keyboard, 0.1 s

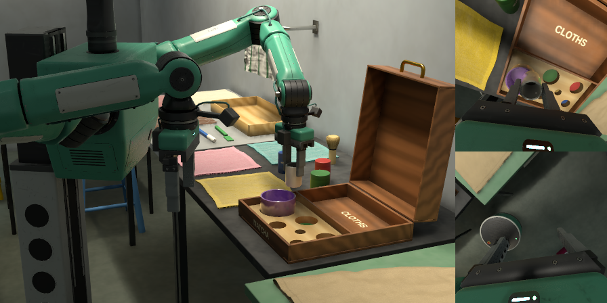R -86 418 1090, 0 100 0, -16 0 -99, 110. L 171 585 1687, 1 100 0, 55 -1 -83, 43. Base. Camera 732, 0 30 95, 100 1 0

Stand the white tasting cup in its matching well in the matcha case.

L> a10 f2 s19 x3
